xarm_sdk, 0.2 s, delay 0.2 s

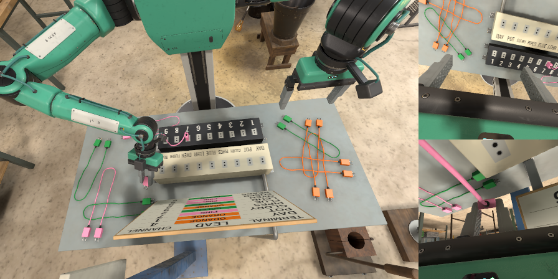R 616 -225 127, 57 -23 -79, 38 92 0, 24. L 545 278 416, 0 0 -100, 0 -100 0, 110. Camera 818 36 818, -44 -2 -90, 9 99 -7
right.set_servo_cartesian([616.2, -225.1, 126.7, 179.9, 37.7, 157.3])
right.set_gripper_position(184)
left.set_servo_cartesian([544.9, 278.0, 415.9, 180.0, 0.2, 0.0])
left.set_gripper_position(850)

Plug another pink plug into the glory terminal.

right.set_servo_cartesian([602.8, -146.9, 142.4, 180.1, 19.5, 139.4])
right.set_gripper_position(0)
left.set_servo_cartesian([544.6, 278.3, 416.0, 180.0, 0.1, 0.0])
